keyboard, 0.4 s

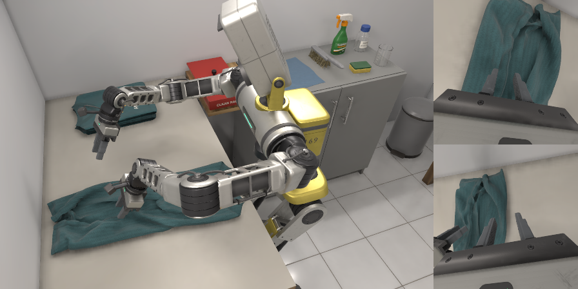R -418 823 852, -38 84 -38, -52 14 84, 41. L -319 908 673, -50 86 -4, -31 -14 94, 34. Base. Camera 1748, -1 68 73, 100 1 0

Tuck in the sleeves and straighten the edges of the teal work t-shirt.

L> a14 r59 s50 k2 e5 j7 z9
